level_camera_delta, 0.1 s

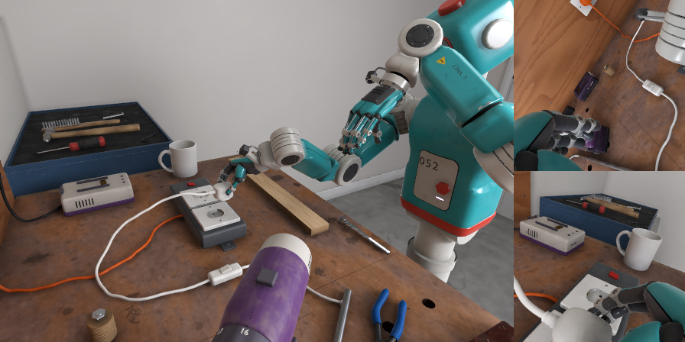R -66 312 588, -57 77 -29, -49 -3 87, 25, tips 9 12 82, 15 47 83, 3 47 82, -6 27 38, -14 27 34. L 168 169 471, 0 100 0, 88 0 48, 63, tips 10 8 81, 14 -69 82, 3 -70 83, -8 -70 80, -19 -69 68. Camera 420, 0 42 91, 100 -1 0

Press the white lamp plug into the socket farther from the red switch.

R481524498502499498485t502526491i499485495m500488495r500500500l500500500 L500500500
